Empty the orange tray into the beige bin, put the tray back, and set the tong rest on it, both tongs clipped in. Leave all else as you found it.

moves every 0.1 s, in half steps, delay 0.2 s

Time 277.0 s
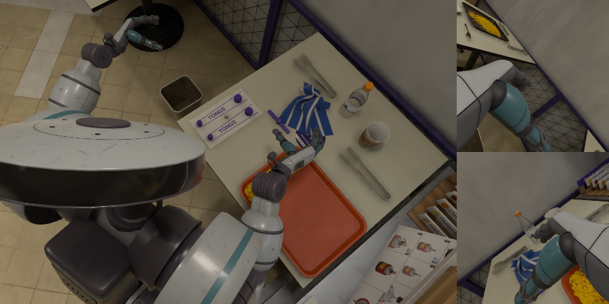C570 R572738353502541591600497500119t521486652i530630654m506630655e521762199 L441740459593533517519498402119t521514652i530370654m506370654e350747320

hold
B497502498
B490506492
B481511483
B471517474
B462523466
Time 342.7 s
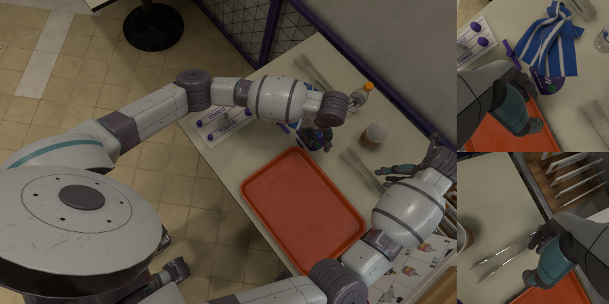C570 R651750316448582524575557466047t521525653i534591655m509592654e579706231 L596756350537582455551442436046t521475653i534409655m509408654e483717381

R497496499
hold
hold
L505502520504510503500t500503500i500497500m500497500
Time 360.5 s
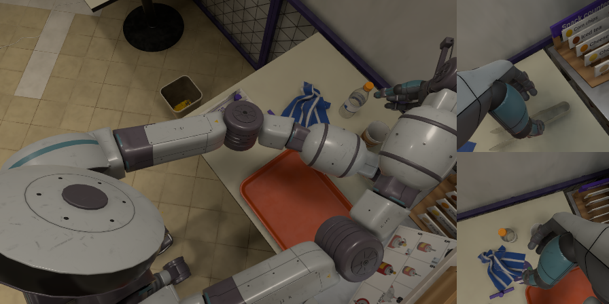C570 R630693363447578533582557498047t521525653i534591655m509591654e578677255 L655759319507599492421500439057t522480653i534403654m509404655e519698340

hold
hold
L496526502t500497500i500503500m500504500e502494504
L495550504t500496500i500502500m500502499e500502500
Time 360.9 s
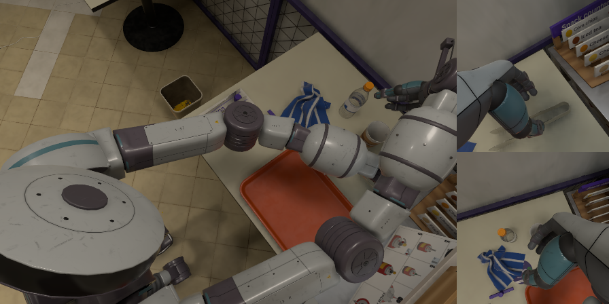C570 R630693362447578533582557498047t521525653i534591655m509591654e578677254 L655759319507599492421500439057t522480653i534403654m509404655e519698340

L495562509t501480497i499509499m500510498e498518496
L496558506t500499500i500502500m500502500e498526492
L495550504501498502500t500494500i500504500m500504500
L498538501t499508502i501498501m500497501
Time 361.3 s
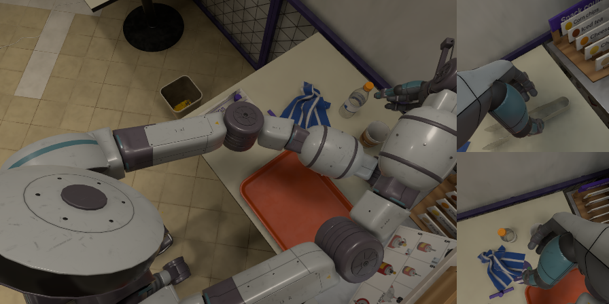C570 R630693362447578533582557498047t521525653i534591655m509591654e578677254 L655767320507599492421500439047t522474653i533407654m509407654e519699339

L500532500500500500500
L500530500
L500518500t500502500
hold
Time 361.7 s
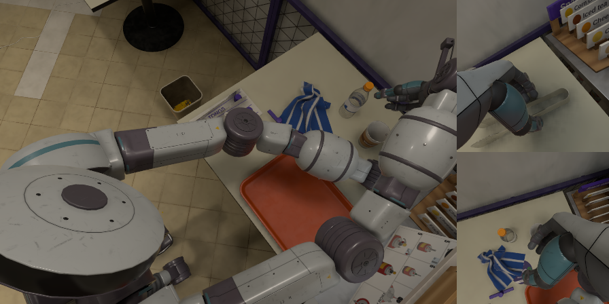C570 R630693362447578533582557498047t521525653i534591655m509591654e578677254 L654776321506599492421500438045t521474653i534408655m509409654e519703337

hold
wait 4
L499500503
hold
hold
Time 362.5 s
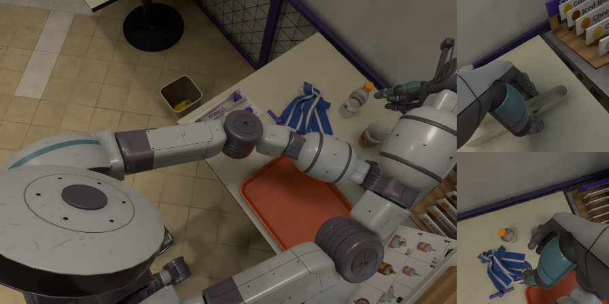C570 R630693362447578533582557498047t521525653i534591655m509591654e578677254 L654778321506599492421500439048t521476654i534408655m509408654e519705336

hold
Lt500497500i500503500m500501500
Lt500494500i500506500m500505500
hold
Lt500495500i500506500m500505500
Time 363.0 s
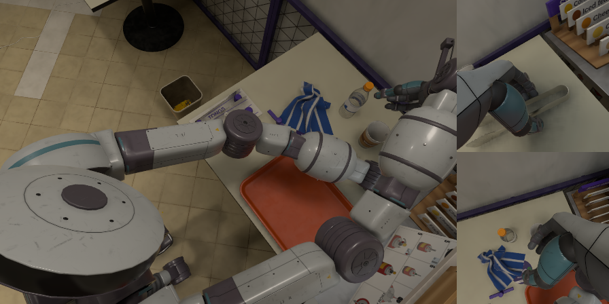C570 R630693362447578533582557498047t521525653i534591655m509591654e578677254 L654778321506599492421500439046t521475654i534409655m509408654e519705336

Lt500495500i500506500m500505500
Lt500495500i500506500m500505500
Lt500500499i500503500m500505500
Li500500499m500505500
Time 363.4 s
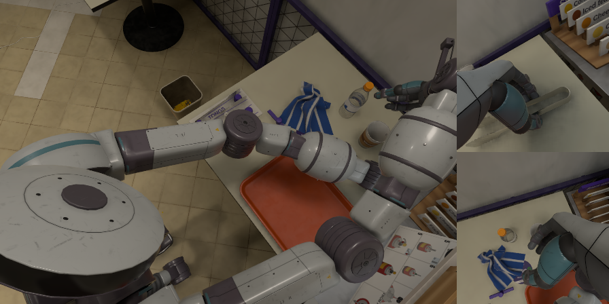C570 R630693362447578533582557498047t521525653i534591655m509591654e578677254 L654778321506599492421500439033t521469654i534417655m509415654e519705336

Lt500499500i500502500m499500500
Lt501486497i499507498m500503498
Lt502474494i498512497m499508496
Lt503469490i498516495m500513495
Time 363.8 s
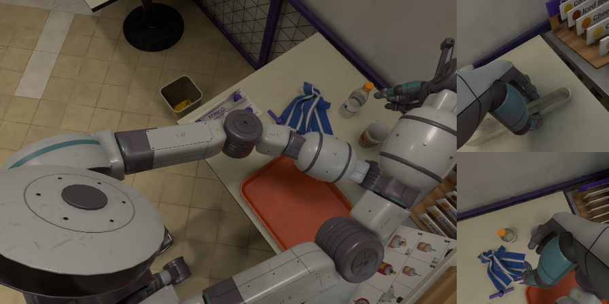C570 R630693362447578533582557498047t521525653i534591655m509591654e578677254 L654778321506599492421500439031t521469653i534419655m509418655e519705336

Lt503477492m499511496
L500500500t503479493i498515495m499512496
Lt503478493i498515495
hold
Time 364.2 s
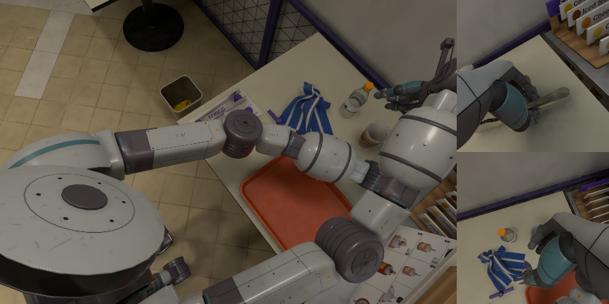C570 R630693362447578533582557498047t521525653i534591655m509591654e578677254 L654778321506599492421500439016t521458651i534422654m509422653e519705336

Lt504477492
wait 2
L500498500
L500486500
L500472500
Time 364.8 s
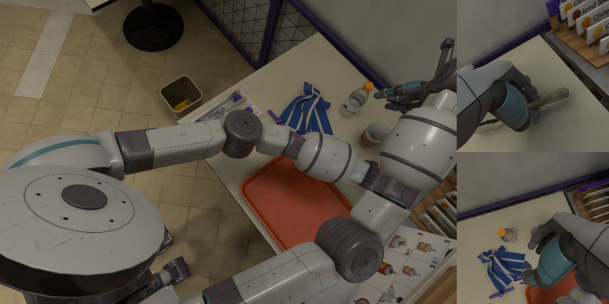C570 R630693362447578533582557498047t521525653i534591655m509591654e578677254 L654778321506599492421500439016t521460652i534424654m508423653e519705336

L500458500
L499448498
L499438498e502466519
L500432500e504462518
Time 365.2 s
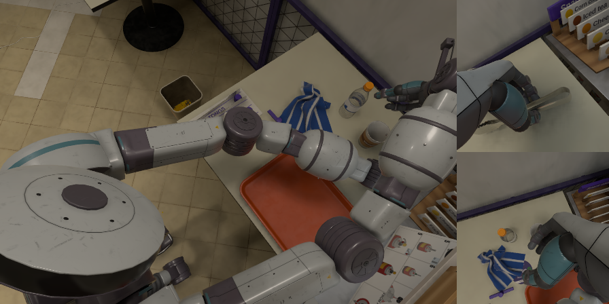C570 R630693362447578533582557498047t521525653i534591655m509591654e578677254 L654773321506599492421500438016t521460652i534424654m508423653e518703338

L501438502e502468514
L500456500e503478510
L500476500
hold
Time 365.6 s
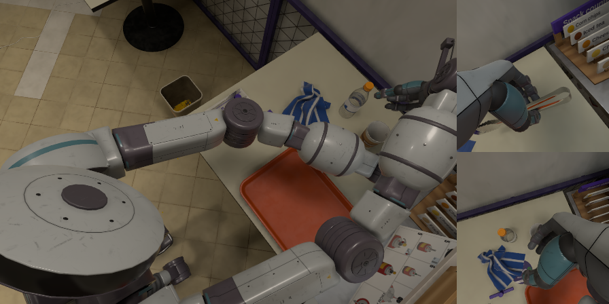C570 R630693362447578533582557498047t521525653i534591655m509591654e578677254 L654760321507599492421500438016t521460652i534424654m508423653e519696342

hold
hold
L472498511500510500500
L441496524500518500500
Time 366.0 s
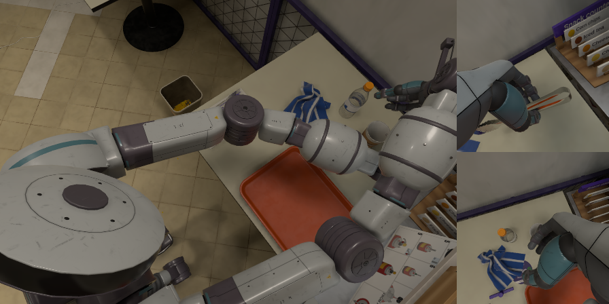C570 R630693362447578533582557498047t521525653i534591655m509591654e578677254 L654757321506599492421500438016t521460652i534424654m508423653e519695343

L413496541500524500500
L401496543498530501500e418508626
L397498545498532501500e411504620
L397496540498532501500e410504608
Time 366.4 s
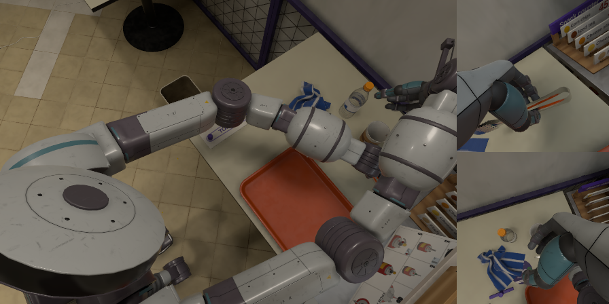C570 R630693362447578533582557498047t521525653i534591655m509591654e578677254 L641756326506600492414501450016t521460652i534424654m508423653e511697358

L396498541499532503500e407504598
R500500500 L396498543499532503500e405500590
L396498543499532503500e404496582
L396498543498532501500e403494575
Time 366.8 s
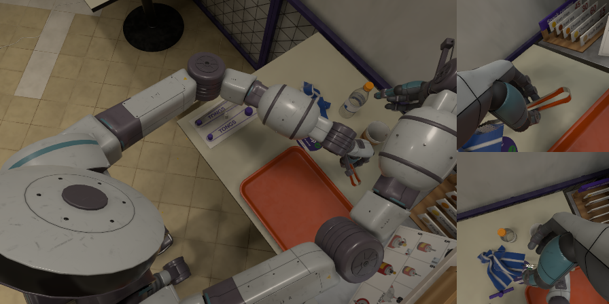C570 R630693362447578533582557498047t521525653i534591655m509591654e578677254 L619756334504600491404501471016t521460652i534424654m508423653e492698381

L396498543498532501500e402492569
L396498543499532503500e401490563
L397498540499534503500e402488556
L396498541499534503500e402488549
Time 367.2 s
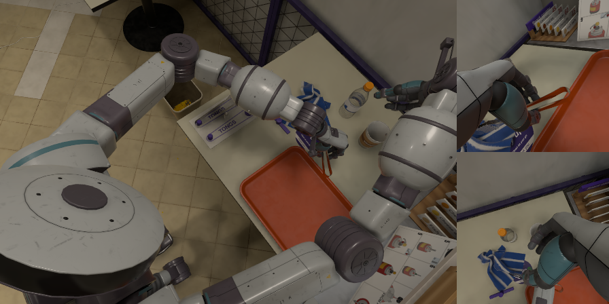C570 R630693362447578533582557498047t521525653i534591655m509591654e578677254 L598755342502600491400501493016t521460652i534424654m508423653e472697397

L396498543499532503500e401488543
L396498543499532503500e401486539
L397498540497532504500e403486533
L397498540497532504500e403486529
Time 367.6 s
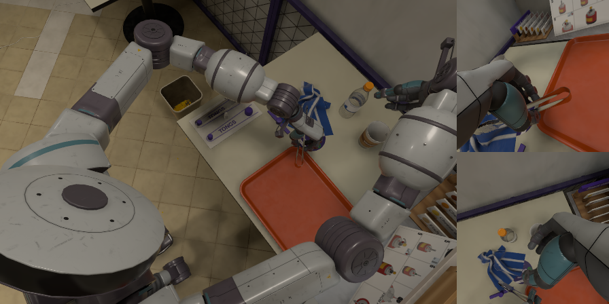C570 R630693362447578533582557498047t521525653i534591655m509591654e578677254 L577755351499600491401501516016t521460652i534424654m508423653e451695408

L398496542498532501500e400488523
L396498543498532501500e402490518
L396498543499532503500e407488514
L396498541499532503500e411488509
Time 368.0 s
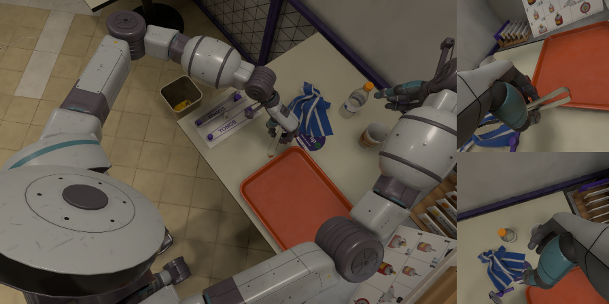C570 R630693362447578533582557498047t521525653i534591655m509591654e578677254 L555754359497600491408501538016t521460652i534424654m508423653e431692414

L397498540499532503500e412488507
L397498540499532503500t503477492i497515495m500509496e415488503
L398498542501532502500e418486499
L398498542501532502500e419484497
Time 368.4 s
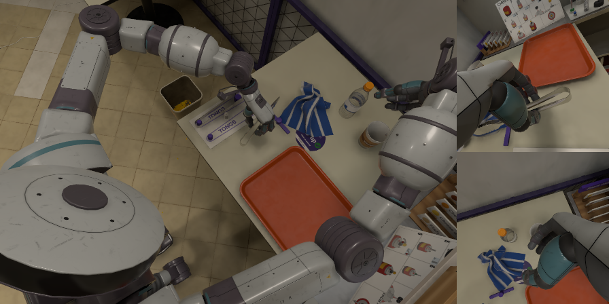C570 R630693362447578533582557498047t521525653i534591655m509591654e578677254 L533754367495600492419500558016t521460652i534424654m508423653e411690416

L399504539499530503500e424486494
L410512534499528503500e437490493
L442532523499518503500e464498495
L477544511499508503500
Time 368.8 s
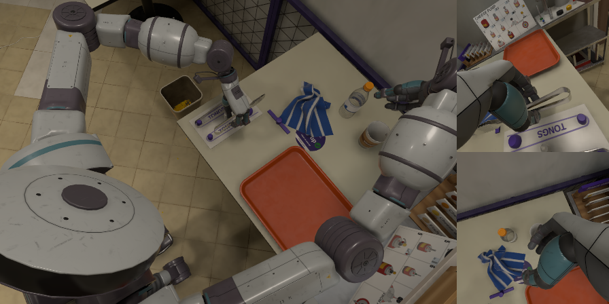C570 R630693362447578533582557498047t521525653i534591655m509591654e578677254 L513754375493600493433500574016t521460652i533424654m509423653e395687415

L495534503
L500514500
L500502500
hold
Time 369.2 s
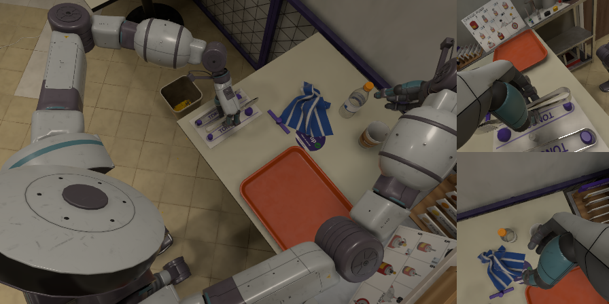C570 R630693362447578533582557498047t521525653i534591655m509591654e578677254 L507760377492599493438500578016t521460652i533424654m509423653e390687414

hold
hold
L498520501504500494500
L496540500506498490500
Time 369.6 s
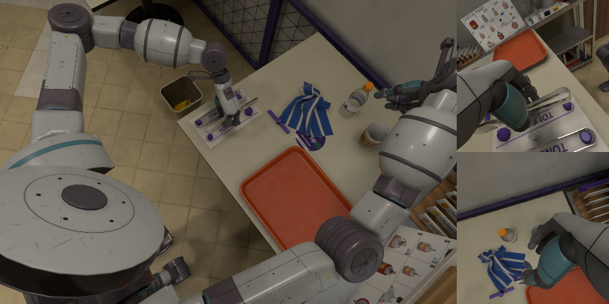C570 R630693362447578533582557498047t521525653i534591655m509591654e578677254 L507760377492599493438500578016t521460652i533424654m509423653e390687414

L495544498506498490500
L496532497506500490500
L497528499505500493500
L497526499505500496500
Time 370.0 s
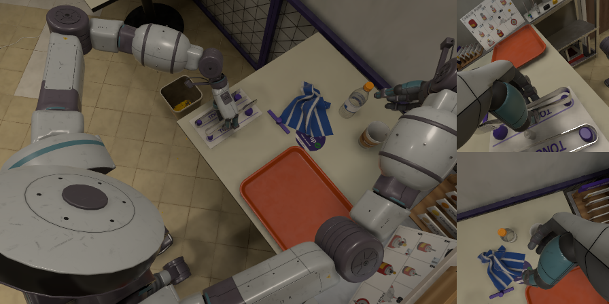C570 R630693362447578533582557498047t521525653i534591655m509591654e578677254 L507768377497600497437500578016t521460652i533424654m509423653e388689414

L499516498503500496500
L500506500
hold
hold
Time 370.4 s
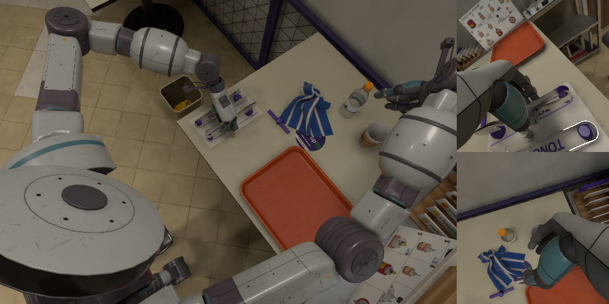C570 R630693362447578533582557498047t521525653i534591655m509591654e578677254 L507771377500600500437500578016t521460652i533424654m509423653e387690413

Lt502482495i499511497m500507498
Lt501494498i500504499m500502499
Lt500501500i500499500m500499500
hold
L500506500i499499500m500499500
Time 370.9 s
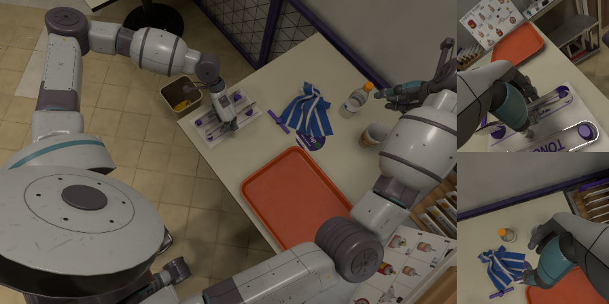C570 R630693362447578533582557498047t521525653i534591655m509591654e578677254 L507771377501600500437501578017t521461652i534424654m509423653e386690413

Lt500499500i500499500m500499500
Lt500501500i500498500m500498500
Lt501506500i500493500m500493500
Lt501512500i500487500m500488501
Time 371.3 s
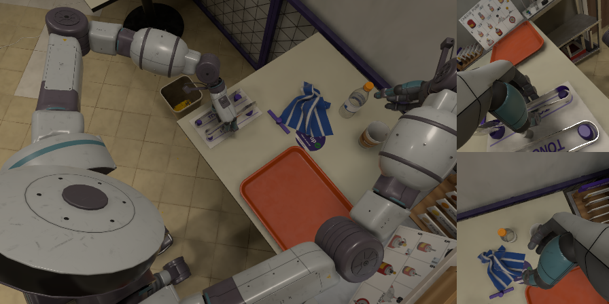C570 R630693362447578533582557498047t521525653i534591655m509591654e578677254 L507772377501600500437501578022t521464653i533421654m509421653e386690413

Lt501516500i500483500m500483501
Lt501515499i500489500m500485500
Lt500506500i500496500m500494500
Lt500500501m500502500
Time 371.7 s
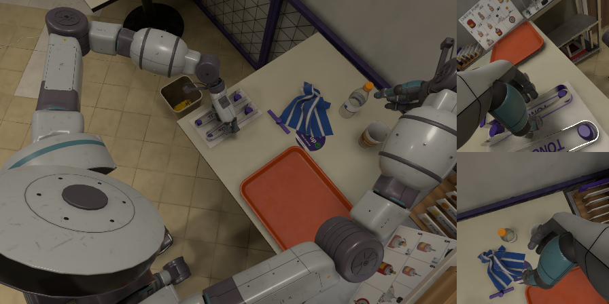C570 R630693362447578533582557498047t521525653i534591655m509591654e578677254 L507772377501600500437500578046t521475653i533409654m509408654e386690413

Lt500497501
hold
hold
hold
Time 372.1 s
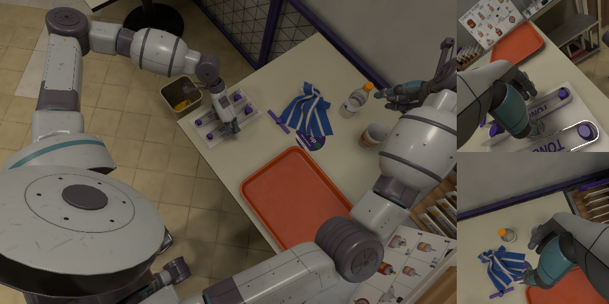C570 R630693362447578533582557498047t521525653i534591655m509591654e578677254 L507772377501600500437500578056t522480653i533405654m509403654e386690413

L500504500497500504500
L503508501495500507500
L504510503495500507500
L505510502495500507500
L503508501496500506500
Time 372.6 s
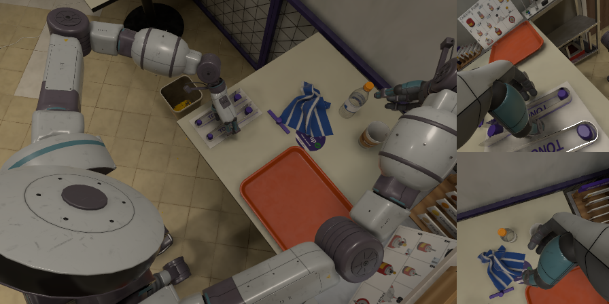C570 R630693362447578533582557498047t521525653i534591655m509591654e578677254 L507773377498600498437500578055t522479653i533405654m509404654e388691413

L503506501495500504500
hold
hold
hold
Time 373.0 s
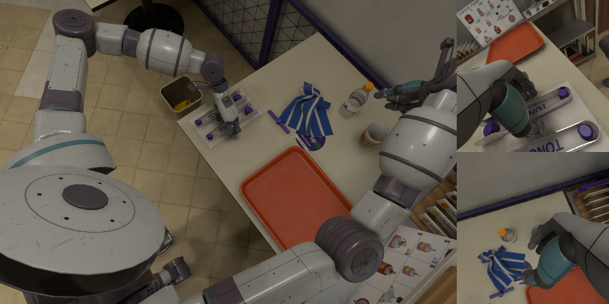C570 R630693362447578533582557498047t521525653i534591655m509591654e578677254 L507774377494600495437501578055t522479653i533405654m509404654e391692414

L500496500
L500468500
L501438502501498502500e493474503
L505416502501494502500e491466504
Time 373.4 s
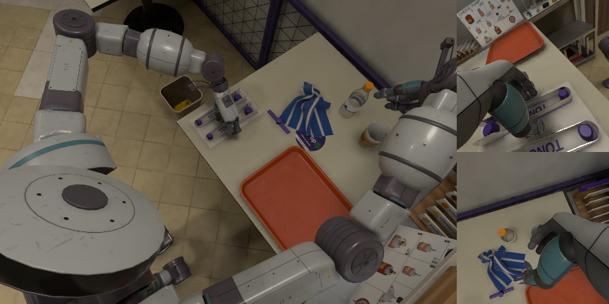C570 R630693362447578533582557498047t521525653i534591655m509591654e578677254 L507774377494600494437501578055t522479653i533405654m509404654e391692414

L514416502500488500500e493470503
L530444503502476499500
L543476506502466499500
L548496508501462497500
